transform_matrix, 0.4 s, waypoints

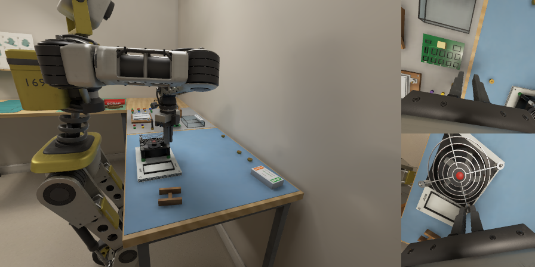R 304 -25 97, -1 0 -100, 68 73 0, 12. L 372 350 153, 15 1 -99, 2 -100 0, 22. Base. Camera 190 -723 399, 32 88 -36, 94 -33 5
right matrix: -0.729 0.684 -0.005 0.304 0.684 0.729 0.001 -0.025 0.005 -0.003 -1.000 0.097; gripper: 0.012
left matrix: 0.989 0.017 0.150 0.372 0.017 -1.000 0.005 0.350 0.150 -0.003 -0.989 0.153; gripper: 0.022
base: 0.000 0.000 0.000

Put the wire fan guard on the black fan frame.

right matrix: -0.729 0.685 -0.006 0.304 0.685 0.729 0.003 -0.025 0.006 -0.002 -1.000 0.090; gripper: 0.000
left matrix: 0.989 0.017 0.150 0.372 0.017 -1.000 0.006 0.350 0.150 -0.003 -0.989 0.153
